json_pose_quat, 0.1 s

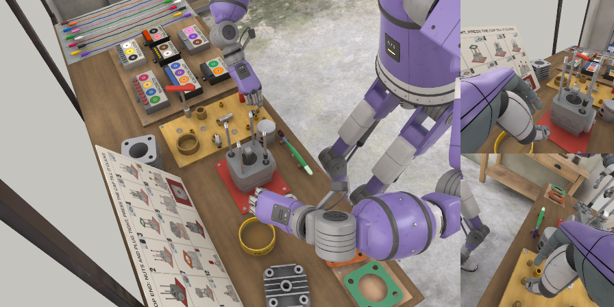R 331 -203 50, -12 5 -99, 6 100 4, 13, tips 15 27 124, 16 66 125, 6 43 74, -10 40 66. L 479 170 153, -29 -55 -78, -78 61 -14, 28, tips 15 -25 125, 21 -69 125, 4 -68 125, -13 -69 122. Base. Camera 678 537 891, -18 -57 -80, -89 43 -11
{"right": {"position": [0.331, -0.203, 0.050], "rotation": [0.062, -0.030, -0.997, -0.021], "gripper": 0.013, "thumb": [0.015, 0.027, 0.124], "index": [0.016, 0.066, 0.125], "middle": [0.006, 0.043, 0.074], "ring": [-0.010, 0.040, 0.066]}, "left": {"position": [0.479, 0.170, 0.153], "rotation": [0.263, 0.393, -0.858, 0.201], "gripper": 0.028, "thumb": [0.015, -0.025, 0.125], "index": [0.021, -0.069, 0.125], "middle": [0.004, -0.068, 0.125], "ring": [-0.013, -0.069, 0.122]}, "base": [0.000, 0.000, 0.000]}

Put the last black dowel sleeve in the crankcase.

{"right": {"position": [0.331, -0.203, 0.047], "rotation": [0.075, -0.038, -0.996, -0.023], "thumb": [0.015, 0.027, 0.125], "index": [0.015, 0.066, 0.125]}, "left": {"gripper": 0.029, "index": [0.021, -0.068, 0.125]}}
